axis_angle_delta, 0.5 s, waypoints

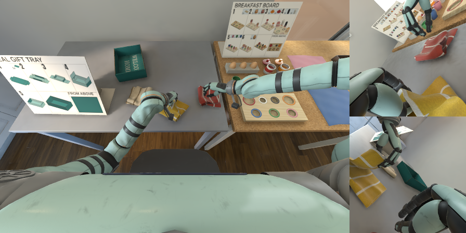R 461 -169 901, 16 27 -95, 47 82 31, 6, tips 13 30 105, 18 48 106, 3 49 105. L 418 7 882, 13 -8 -99, -84 51 -15, 0, tips 14 -37 102, 16 -48 105, 4 -47 105. Base. Head 0 60. Camera 95 -1 1403, 43 0 -90, 0 -100 0

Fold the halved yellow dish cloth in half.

right position: 0.0 0.0 0.0; rotation: 0.09 0.66 -0.74 0.8; gripper: 0.6; thumb: 0.0 0.0 0.0; index: 0.0 0.0 0.0; middle: 0.0 0.0 0.0
left position: 2.9 -1.9 -2.7; rotation: 0.53 0.84 0.05 9.1; thumb: 0.3 -2.5 -1.4; index: 0.0 2.3 -1.1; middle: 0.0 1.0 -0.5
base: 0.0 -0.1 0.0
head: -0.3 -0.1
